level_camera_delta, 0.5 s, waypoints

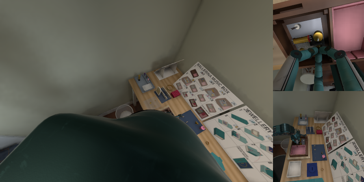R 225 775 135, -1 100 0, -27 0 -96, 4, tips 0 -10 153, 10 6 153, -9 5 153. Base. Camera 1607, 0 88 48, 100 0 0

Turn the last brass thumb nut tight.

R502506501500487499499t500500500i499499499m500500500 B500500500
